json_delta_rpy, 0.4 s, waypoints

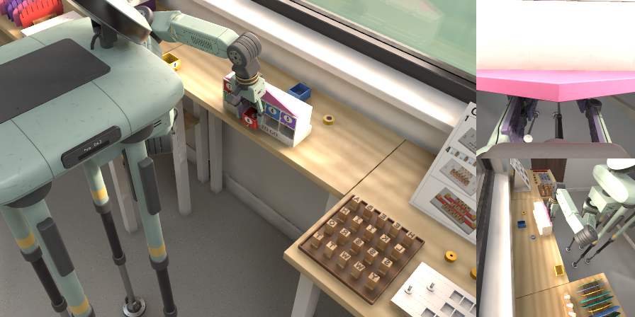R 532 -80 967, 17 1 -98, 6 -100 0, 57. Base. Camera -265 -789 1862, 51 48 -71, 70 -71 2

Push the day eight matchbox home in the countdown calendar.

{"arm": {"position": {"x": -12.5, "y": -0.5, "z": 0.3}, "rotation": {"roll": 0.0, "pitch": -0.1, "yaw": 0.0}}, "base": {"forward": 0.0, "left": 0.1, "turn_left": 0.0}}
